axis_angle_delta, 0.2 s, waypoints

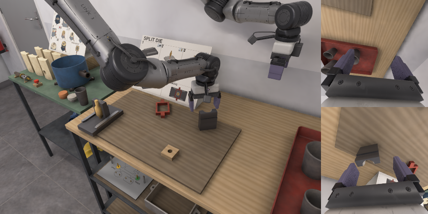R 365 96 131, 0 0 -100, -76 -65 0, 88. L 578 211 285, 0 0 -100, 0 100 0, 94. Base. Camera 660 -569 633, -50 65 -57, 82 57 -6

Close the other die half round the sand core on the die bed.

right position: 1.9 0.8 -0.5; rotation: 0.20 -0.03 0.98 2.2
left position: 0.0 0.0 0.0; rotation: -0.85 0.53 -0.03 0.1
base: 0.0 0.0 0.0
